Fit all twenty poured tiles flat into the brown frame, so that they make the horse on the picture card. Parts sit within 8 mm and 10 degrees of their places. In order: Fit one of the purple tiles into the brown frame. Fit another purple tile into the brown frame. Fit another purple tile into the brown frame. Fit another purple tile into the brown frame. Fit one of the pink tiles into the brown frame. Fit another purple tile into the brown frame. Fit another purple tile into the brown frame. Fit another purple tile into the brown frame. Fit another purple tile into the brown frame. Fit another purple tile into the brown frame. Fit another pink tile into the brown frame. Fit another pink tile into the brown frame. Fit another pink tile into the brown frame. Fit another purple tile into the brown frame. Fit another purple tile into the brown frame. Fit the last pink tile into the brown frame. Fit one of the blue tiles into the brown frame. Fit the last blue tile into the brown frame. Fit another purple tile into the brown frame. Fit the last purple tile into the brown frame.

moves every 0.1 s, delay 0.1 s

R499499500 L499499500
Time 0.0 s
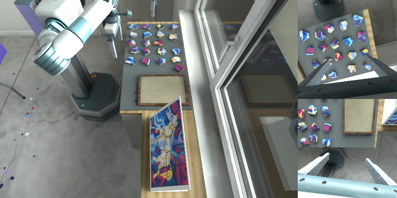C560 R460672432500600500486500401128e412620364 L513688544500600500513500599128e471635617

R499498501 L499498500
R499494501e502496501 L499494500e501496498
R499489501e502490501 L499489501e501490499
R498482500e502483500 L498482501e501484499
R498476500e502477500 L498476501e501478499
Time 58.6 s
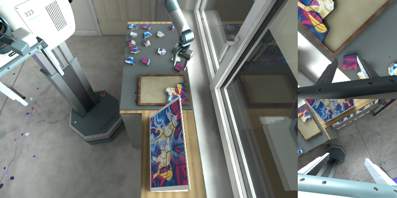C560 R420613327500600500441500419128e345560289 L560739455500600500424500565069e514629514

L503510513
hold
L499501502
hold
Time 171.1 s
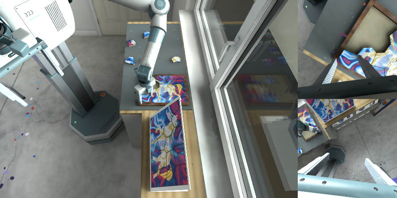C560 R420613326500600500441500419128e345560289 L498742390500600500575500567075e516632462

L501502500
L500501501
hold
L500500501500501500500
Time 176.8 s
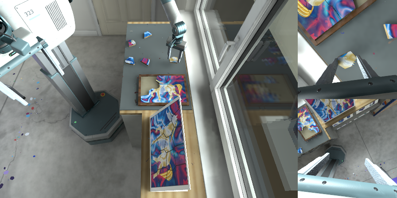C560 R420613327500600500441500419128e345560289 L547736465501600500417501556067e510624527

L452495433500550501500e516503459
L451499433500550501500e516505454
L451502434500550501500
L452504435500549500500
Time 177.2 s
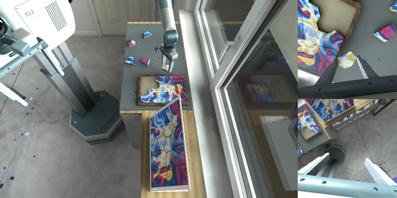C560 R420613326500600500441500419128e345560289 L532735443500600500459500591067e515625513

L455506438500547500500
L459507444499542500500
L469509459499531500500
L479509474499520500500
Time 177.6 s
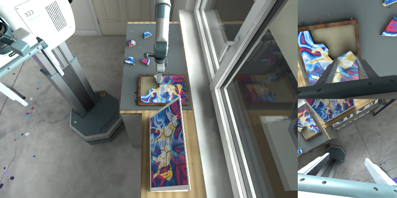C560 R420613326500600500441500419128e345560289 L518737424500600500508500600067e518628497

L489507487500511500500
hold
hold
L499500500
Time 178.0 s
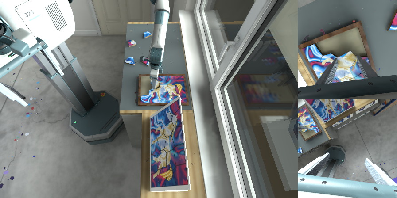C560 R420613326500600500441500419128e345560289 L514739419500600500522500598067e518630493

hold
hold
L500501500
L500504500
L500505500
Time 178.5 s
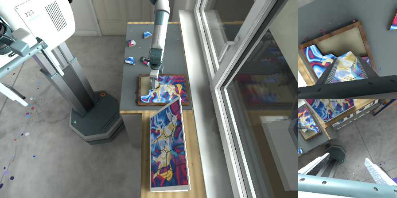C560 R420613326500600500441500419128e345560289 L515740419500600500522500598067e518630493

L500506500
L501505500
L502504500
L502503499e500501495
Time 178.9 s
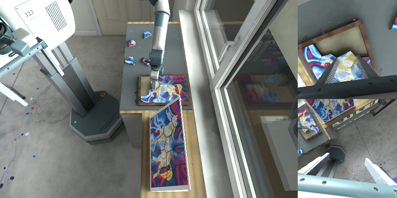C560 R420613326500600500441500419128e345560289 L515742419500600500522500598067e518631492

L502502499e501498493
Le501498494
L500500500500499500500
hold
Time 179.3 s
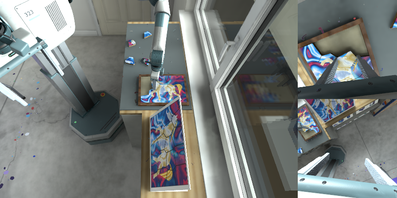C560 R420613326500600500441500419128e345560289 L516743418500600500522500598067e518631491

hold
hold
L500500500500500500510
L500500501500500500509
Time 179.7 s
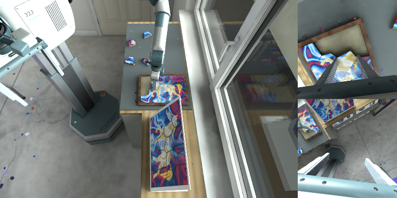C560 R420613326500600500441500419128e345560289 L516743418500600500521500598070e518631491

hold
L499500501
L499497502
L499491504500499500500
L498484515500495500500
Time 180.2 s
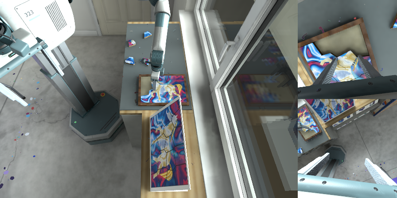C560 R420613326500600500441500419128e345560289 L516742418500600500521500598076e518630492

L496480533500488500500
L494482553500480499500
L491486569500473500500
L490490579500469500497
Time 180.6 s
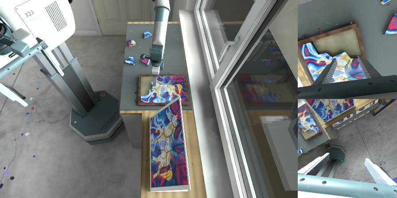C560 R420613326500600500441500419128e345560289 L515737429500600500507500600076e516627506

L490492583500468500500
L490493584500467500500
L490494584500467500500
L489495585500467501500
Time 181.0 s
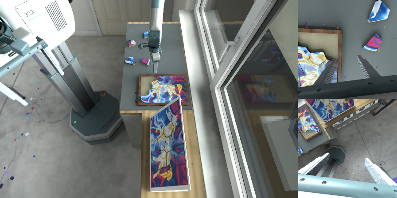C560 R420613327500600500441500419128e345560289 L513735452501600500476500597073e510625526

L490495585500467500500
L489497585500467500500
L489498585500467500500
L489500585501467501500
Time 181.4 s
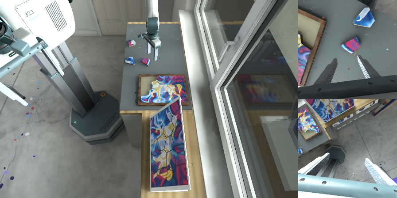C560 R420613327500600500441500419128e345561289 L510734482500600499439501579073e492618555

L490502584501467500500
L490503584501467500500
L490504584500468500500
Re502500500 L490504584500468500500e452481534
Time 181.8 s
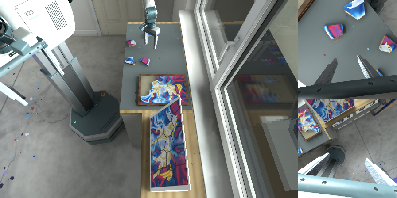C560 R420613327500600500441500419128e345561289 L507735506500600500417500556073e481613566

L490504585500467500500
L490506581500468500500
L489509576500470500500
L491511562501476500500
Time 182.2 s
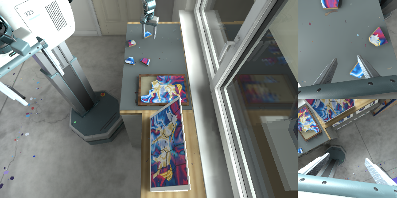C560 R420613327500600500441500419128e345560289 L505736533500600500403500523073e466607577

L494514542501484500500
L497512523501491499500
L498508510
hold
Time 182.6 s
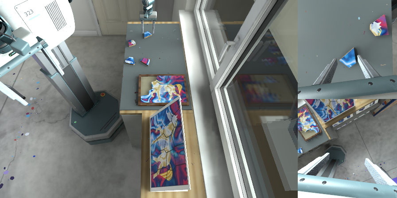C560 R420613327500600500441500419128e345561289 L503741549500600500400500501073e462605579

L499500501500500500500
hold
L499499500
hold
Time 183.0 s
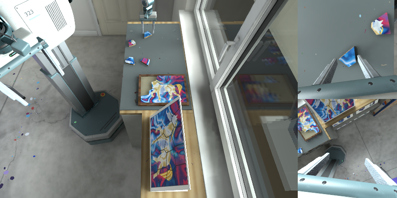C560 R420613327500600500441500419128e345561289 L503742550500600500400500500073e462605579

hold
hold
hold
L498498499
hold
hold
L498499499
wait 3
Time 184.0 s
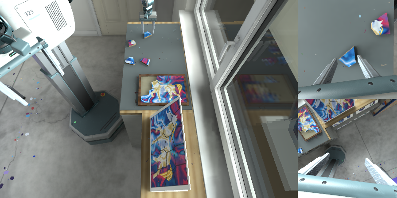C560 R420613327500600500441500419128e345561289 L503742550500600500400500500073e462605579

L500505500
L501510500
L501512500
L500510500500499500500
hold
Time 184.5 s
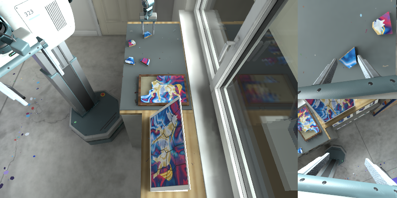C560 R420613327500600500441500419128e345561289 L503745550500600500400500500073e465607577

L499502500500499500460
L499500500500500500460
L499499500500500499460
L499499500500500499490
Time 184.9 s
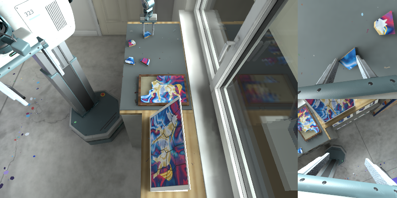C560 R420613327500600500441500419128e345561289 L504746550500600500400500500063e466607577

L499498500500500500490
L499492499500501500490
L499484495500502500500e489498506
L498476480500508500500
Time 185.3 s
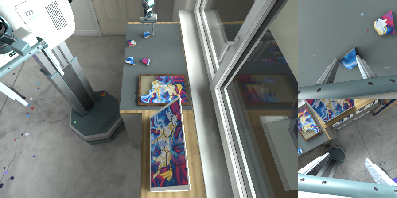C560 R420613327500600500441500419128e345561289 L504746550500600500400500500063e465607577

L497472462500515500500
L495475442500524500500
L495482427500530500500
L495489418500534500500
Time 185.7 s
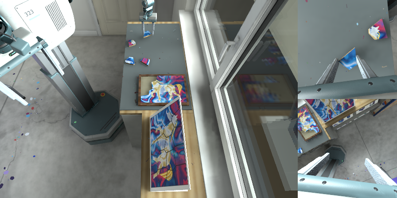C560 R420612327500600500441500419128e345561289 L503737537500600500402500518063e465607577

L496492415500535500500
L495493414500536500500
L494493414500536500500
L494494414500536500500
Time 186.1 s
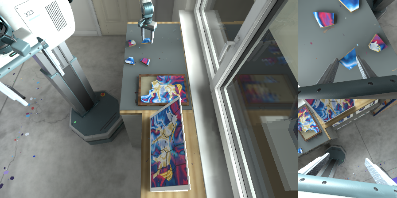C560 R420613327500600500441500419128e345561289 L502735510500600500416500554063e479613568

L494495414499535500500e555523448
L494496414499535500500
L495496413499536500500
L495498414500536500500
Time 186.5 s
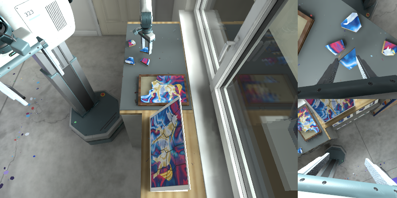C560 R420613327500600500441500419128e345561289 L500734486500600500439500579063e491618556

L495500414500536499500e550518421
L495501414500536499500
L494502414499536499500
L494503414499536500500
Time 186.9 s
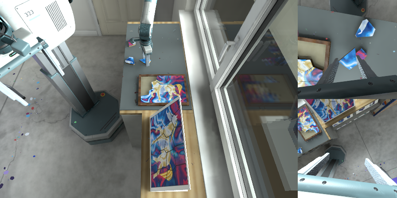C560 R420613327500600500441500419128e345560289 L499734455500600500479500598063e510626525

L494504414499535500500
L495504414500535500500e521508407
L494504415500535500500e515505408
L495504419499534499500
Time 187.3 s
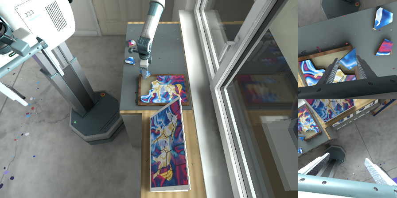C560 R420613326500600500441500419128e345560289 L497736428500600500519500598063e518629497

L495504427499531499500
L496506445499523499500
L497508464499515500500
L498507482499508500500
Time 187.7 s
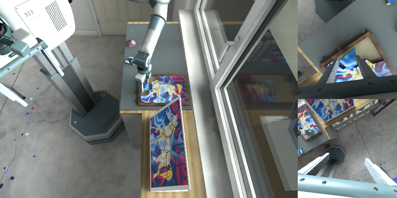C560 R420613326500600500441500419128e345560289 L496737407500600500547500588063e518630479

hold
L500501498
hold
hold
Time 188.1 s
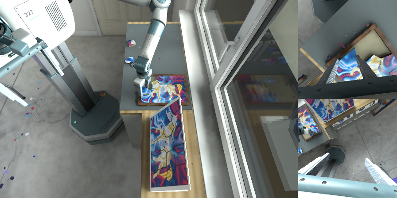C560 R420613326500600500441500419128e345560289 L496739402500600500553500585063e518631474

hold
hold
hold
L500499502
hold
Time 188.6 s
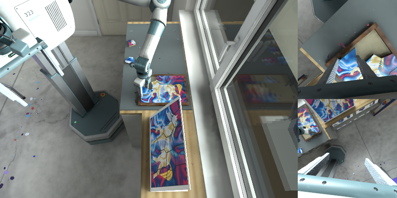C560 R420613326500600500441500419128e345560289 L496739402500600500553500585063e518631474

hold
hold
L498500503501501500500
L498501504
L497502504500501500500
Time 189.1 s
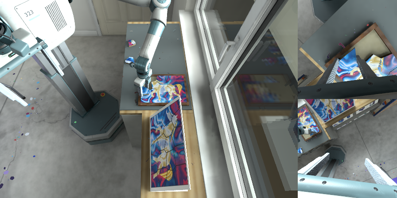C560 R420613326500600500441500419128e345560289 L496740403500600500553500585063e518631474

L498503503
L499504502
L499505501
L500505500
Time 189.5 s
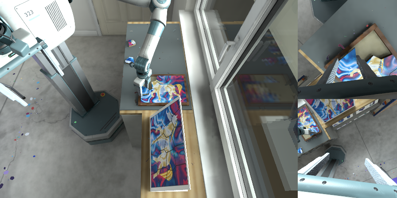C560 R420613326500600500441500419128e345560289 L495741403500600500554500584063e518632475

L500504500
L500503500
L500502500
hold
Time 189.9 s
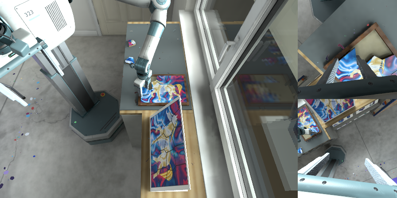C560 R420613326500600500441500419128e345560289 L496742403500600500554500584063e517633474

L499501500
L499500500
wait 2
L499500500500500500510
L499500501500500500509
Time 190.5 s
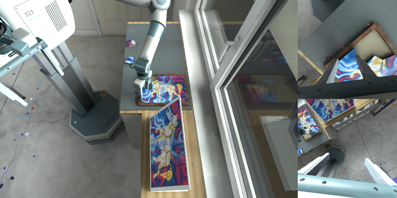C560 R420613326500600500441500419128e345560289 L496743403500600500554500584063e517633474

hold
hold
L499496502
L498490504500498500500
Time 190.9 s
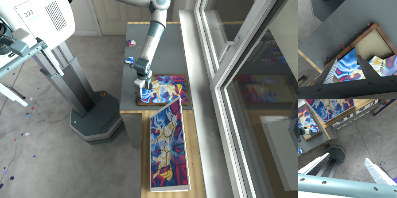C560 R420613326500600500441500419128e345560289 L496743403500600500554500584072e517633474

L495484513500489500500
L489480528500474500500
L483482544500459500500e501497541
L478485556500448500500
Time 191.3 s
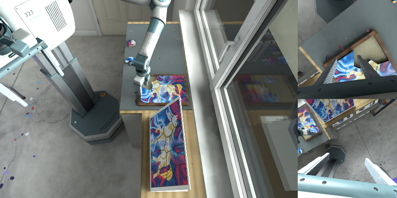C560 R420613326500600500441500419128e345560289 L493737410500600500534500594072e518632482

L475489563500442500503
L473492565500439500500
L473494566500438500500
L473496566501438501500
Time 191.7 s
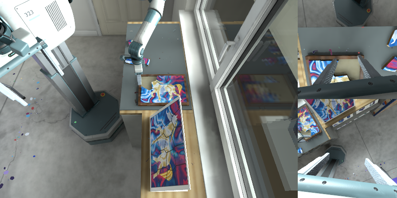C560 R420613327500600500441500419128e345560289 L485735430500600499470501595075e516635502

L473499566501438501500e480507565
L473501566500437500500
L473504566500437500500
L473505566500437500500
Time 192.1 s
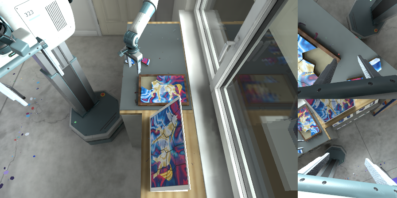C560 R420613326500600500441500419128e345560289 L478735448500600500421500561075e511637518

L474507563500439500500
L475509560500443500500
L479512549500453500500e474494541
L485515535500467500500
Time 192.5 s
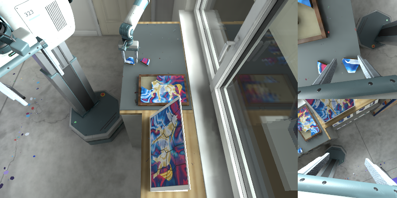C560 R420613327500600500441500419128e345561289 L470738470500600500400500494075e498637543

L491513520500481500500
L495509510
hold
hold
